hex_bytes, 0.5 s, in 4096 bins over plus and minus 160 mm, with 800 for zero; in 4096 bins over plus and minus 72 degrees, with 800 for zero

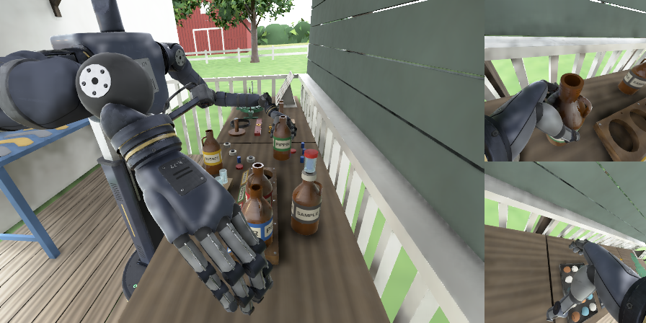R -48 235 194, 0 100 0, 76 0 -65, 96, tips 15 -26 115, 21 120 115, 4 120 116, -13 121 113, -28 116 93. L 171 429 1027, -16 73 -66, -97 0 23, 83, tips 13 2 125, 20 -95 125, 3 -96 125, -13 -94 122, -28 -87 109. Base. Camera 583, -3 48 88, 100 6 0

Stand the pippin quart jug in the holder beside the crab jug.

800800800800800800000800800800800800800800800800800800800800800800CE98D3A396E97FB9194BA800800800800800800800800800800800800800800800800800800
